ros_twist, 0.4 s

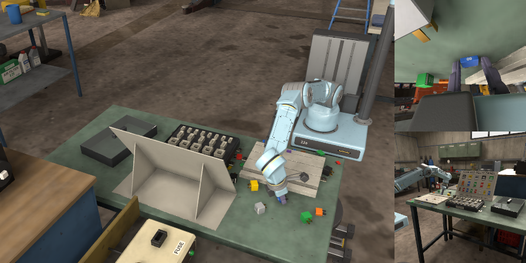R 698 -39 13, -23 26 -94, -78 -63 1, 36. Base. Camera 1688 81 941, -76 -34 -56, -41 91 -1

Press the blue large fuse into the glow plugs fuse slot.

twist: {linear: {x: 0.000, y: 0.000, z: 0.000}, angular: {x: 0.00, y: 0.00, z: 0.00}}
gripper: {position: 0.000}
cmd_vel: {linear: {x: 0.000, y: 0.000}, angular: {z: 0.000}}
